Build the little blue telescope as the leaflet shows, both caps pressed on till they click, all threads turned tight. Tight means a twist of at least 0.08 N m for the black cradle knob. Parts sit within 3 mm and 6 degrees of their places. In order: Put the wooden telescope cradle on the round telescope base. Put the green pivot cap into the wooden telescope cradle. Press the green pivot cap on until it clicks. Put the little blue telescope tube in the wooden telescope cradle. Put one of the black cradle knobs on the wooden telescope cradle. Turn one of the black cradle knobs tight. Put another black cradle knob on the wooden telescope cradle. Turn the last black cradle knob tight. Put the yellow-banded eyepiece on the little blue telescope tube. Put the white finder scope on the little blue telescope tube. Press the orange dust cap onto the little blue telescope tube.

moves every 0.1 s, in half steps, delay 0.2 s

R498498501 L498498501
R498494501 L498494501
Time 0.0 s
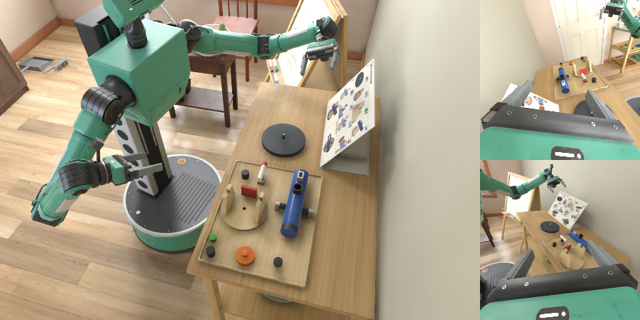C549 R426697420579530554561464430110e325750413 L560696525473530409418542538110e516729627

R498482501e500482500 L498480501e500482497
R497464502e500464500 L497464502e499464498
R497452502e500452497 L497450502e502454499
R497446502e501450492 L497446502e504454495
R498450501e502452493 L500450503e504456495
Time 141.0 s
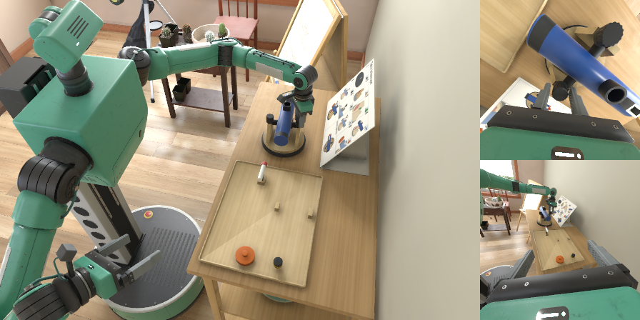C549 R439677341561530573578464449110e344730306 L547744508500600500466500594038e474697565

L498500500498390502500
L498498500498390502500
L498500500500392500500e500508496
L498498500502392500500
L498498502500392500500
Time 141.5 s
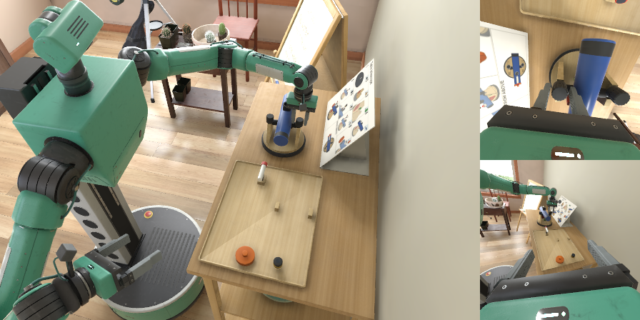C549 R439677341561530573578464449110e344730306 L547744509499600500402500518038e474700564

L498498500500416500500
L498498500500460500500
hold
hold
L498498502500502500496
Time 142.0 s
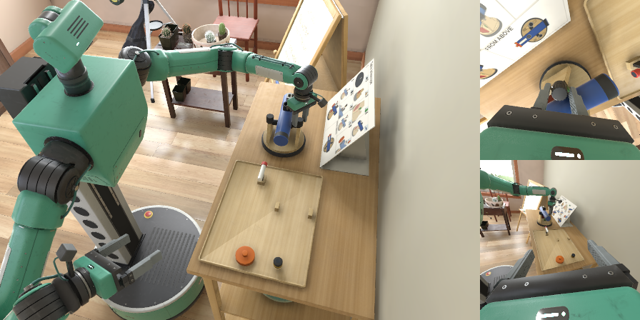C549 R439677341561530573578464449110e344730306 L547744508500600500418500443038e473702564

hold
L498500502500500500496
L498500500500500500496
L498498500500500500496
L498498500500500500496
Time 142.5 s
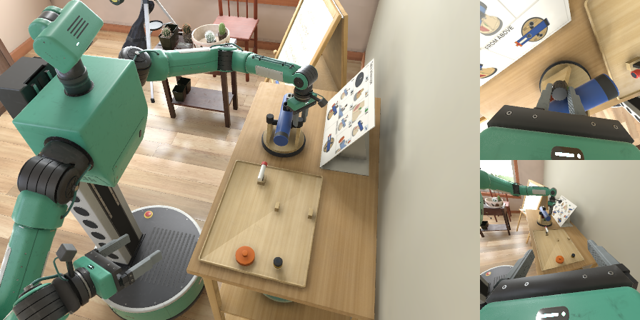C549 R439677341561530573578464449110e344730306 L547744509500600500418500443032e473702564

hold
hold
L498498500500500500496
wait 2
L498498500500546500500e502490502
L498498500500592498500
L498498500500608498500
L498498500500608500500
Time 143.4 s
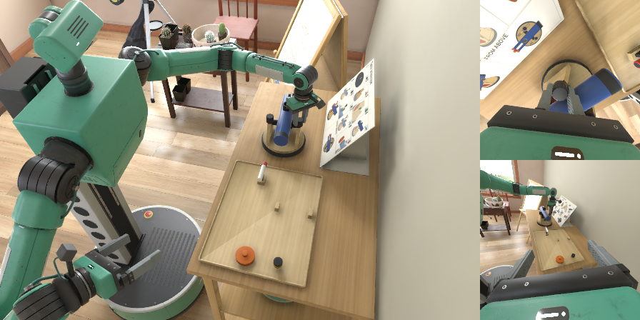C549 R439677341561530573578464449110e344730306 L547744509500600500407500464029e474702564

L498498500500608500500e502488502
L498498500500608498500
L498498500500610498500
L498498500500610500500
L496498500500608500500e502488502
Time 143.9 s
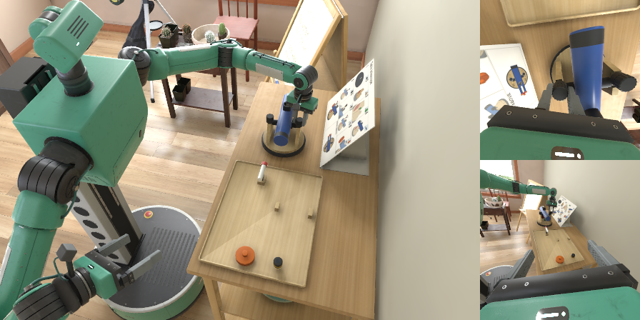C549 R439677341561530573578464449110e344730306 L547744509500600500421500561029e474699565

L496498500500610500500
L496498500500610500500
L496498500500608500500
L496498500500610500500e504488500
L496498500500610500500
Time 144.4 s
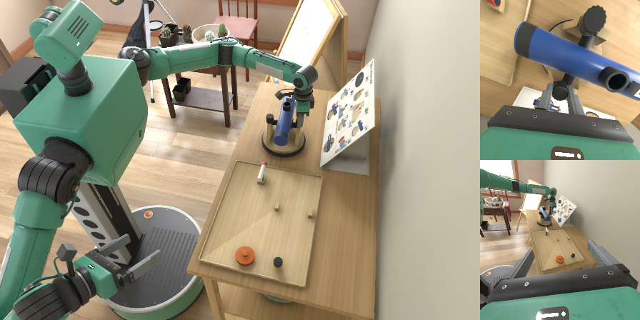C549 R439677341561530573578464449110e344730306 L547744508500600500512500599029e474696566

L496498502500608500500
L498498502500606500500
L498498502500610498500e504488500
L498498502500610498500
L498498502500608500500
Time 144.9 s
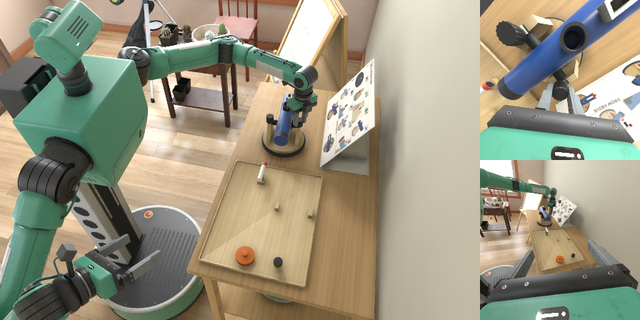C549 R439677340561530573578464449110e344730306 L547744508500600500592500540029e474694566

L498498502500610500500
L498498502500608498500
L498498502500608498500e502492500
L498498502500608498500
L498498502500608498500
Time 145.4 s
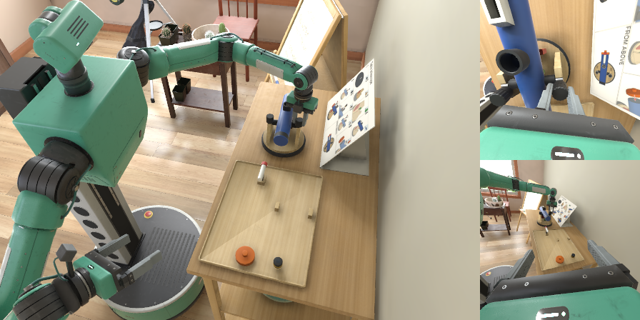C549 R439677340561530573578464449110e344730306 L547744508500600500581500442029e475692566

L498498500500610498500
L498498500500610498500e500490502
L498498500498608500500
L498498500500600500500
L498498500500562498500
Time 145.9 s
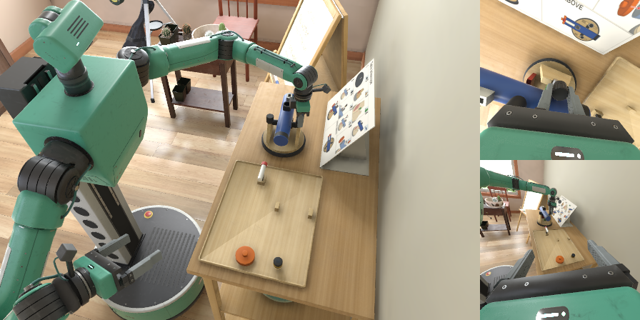C549 R439677341561530573578464449110e344730306 L547744509500600500492500400029e475690567

L498498500498522500500
L498498500500504500500
hold
hold
L498496500500500500510
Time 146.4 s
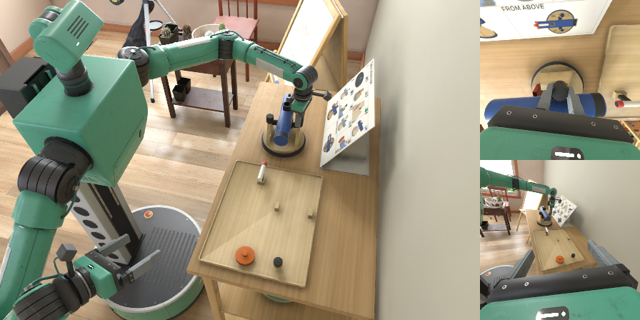C549 R439677341561530573578464449110e344730306 L547744509500600500455500411029e475689567

L498496500500500500509
hold
hold
L498500502500492500500
L498500502500454500500
L498498502500414500500
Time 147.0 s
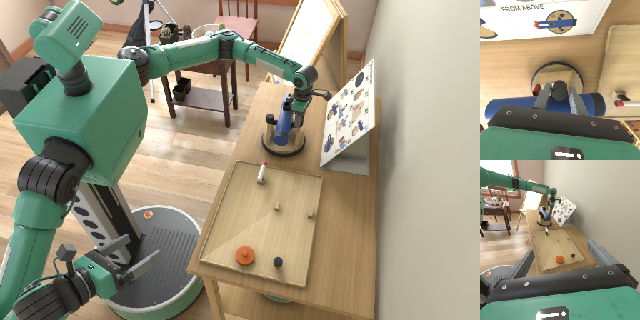C549 R439677340561530573578464449110e344730306 L547744508500600500455500411038e475689567

L498496500500396500500e502500498
L498496500500390500500
L498498500500392500500
L498500500500392500500
L498498500500392500500
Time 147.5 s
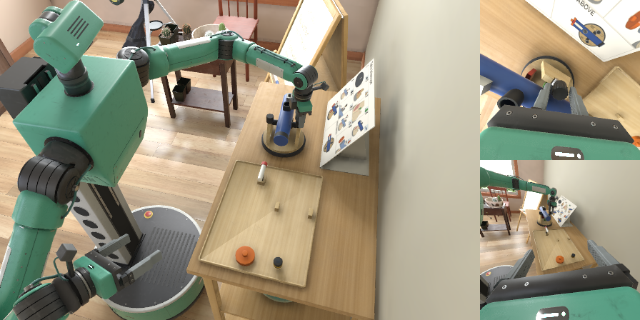C549 R439677341561530573578464449110e344730306 L547744509500600500529500404038e475690567

L498498500498392500500e502500498
L498498502498390500500
L498498502500392502500
L498500500500392502500
L500498500500390500500
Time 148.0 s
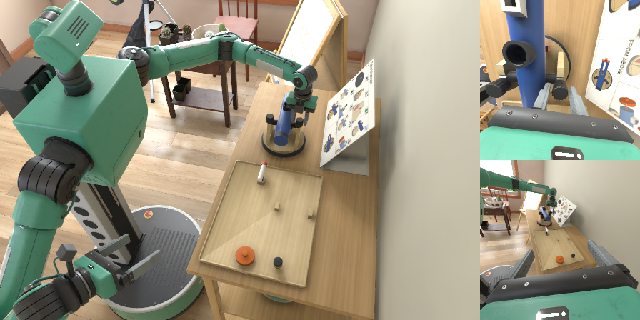C549 R439677340561530573578464449110e344730306 L547744508500600500597499475038e474691567

L498498502500392500500
L496498500500392502500e502504496
L498498500500390502500
L500498500500392500500
L498500502500392500500
